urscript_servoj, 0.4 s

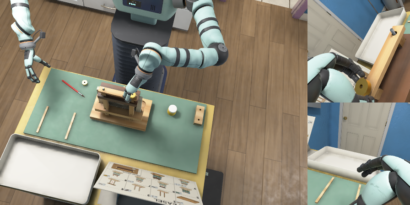R joints 36 97 -49 109 108 -16 37, 493 -352 221, 19 59 -79, 98 -15 13, 79, tips 13 -7 104, 20 85 105, 5 85 105. L joints 84 46 -54 97 95 -96 73, 541 64 322, -1 1 -100, -92 39 1, 35, tips 12 -15 105, 20 -63 105, 5 -63 105. Torso joints 301. Base. Camera 999 161 1312, -41 -1 -91, -21 97 9
servoj([0.6333, 1.6954, -0.8585, 1.9046, 1.8877, -0.2790, 0.6490]) # right
rq_move(4) # right
set_thumb([0.013, -0.007, 0.104]) # right
set_index([0.020, 0.085, 0.105]) # right
set_middle([0.005, 0.085, 0.105]) # right
servoj([1.4639, 0.8006, -0.9401, 1.7017, 1.6610, -1.6757, 1.2722]) # left
rq_move(145) # left
set_thumb([0.012, -0.015, 0.105]) # left
set_index([0.020, -0.063, 0.105]) # left
set_middle([0.005, -0.063, 0.105]) # left
set_torso([0.301])
set_base([0.000, 0.000, 0.0000])

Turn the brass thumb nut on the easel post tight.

rq_move(2) # right
set_thumb([0.013, -0.007, 0.105]) # right
set_middle([0.005, 0.086, 0.105]) # right
servoj([1.7811, 0.6767, -1.3220, 1.5837, 1.8964, -2.1126, 2.4490]) # left
rq_move(144) # left
set_base([0.000, 0.000, -0.0001])
